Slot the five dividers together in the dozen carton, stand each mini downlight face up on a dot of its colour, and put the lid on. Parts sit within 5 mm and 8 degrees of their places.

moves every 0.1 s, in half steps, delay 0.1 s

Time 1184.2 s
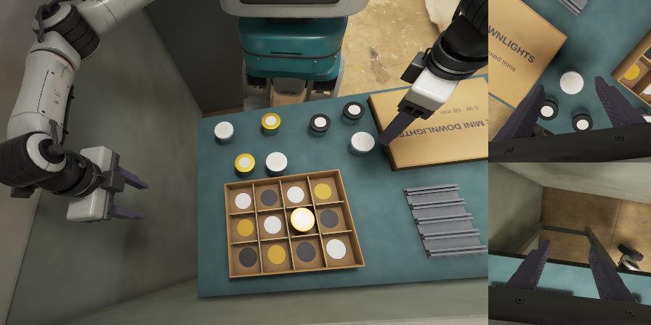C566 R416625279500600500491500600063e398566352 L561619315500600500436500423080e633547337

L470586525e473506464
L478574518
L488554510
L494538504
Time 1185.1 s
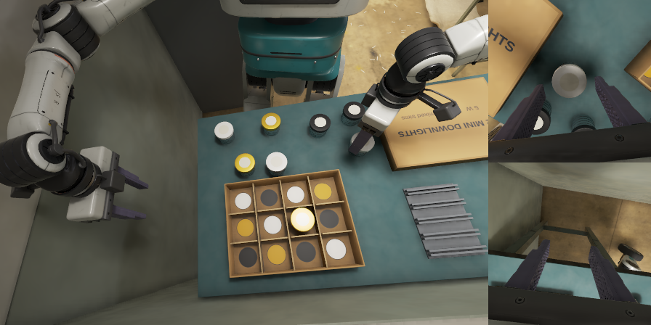C566 R416625279500600500491500600063e398566351 L555641320500600500436500423080e626551327

L510468490
L518448484
L524430480
L530414477
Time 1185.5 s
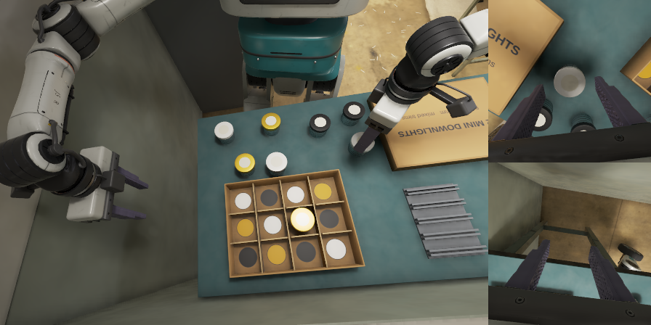C566 R416625279500600500491500600063e398566352 L557634318500600500436500423080e629550331

L532406475e521482536
L530412475
L526424478
L520444484
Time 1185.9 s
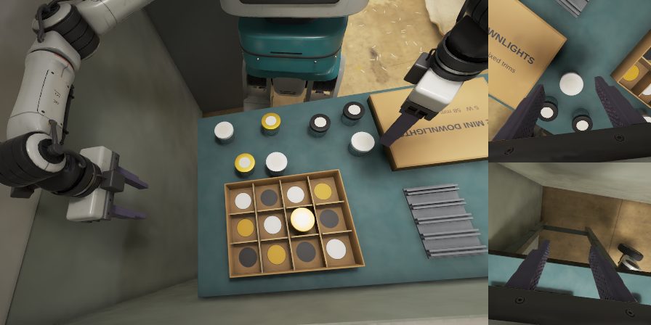C566 R416625279500600500491500600063e398566351 L563615313499600500436499423080e634547339

L512464490
L506482496
hold
hold
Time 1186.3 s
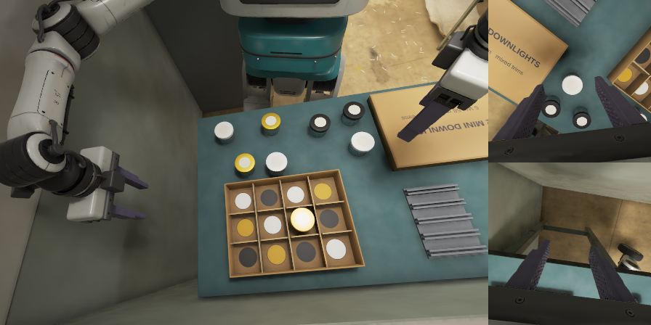C566 R416625279500600500491500600063e398566352 L566606310500600500436500423080e635546340

hold
L494516504
L486534510
L476554518
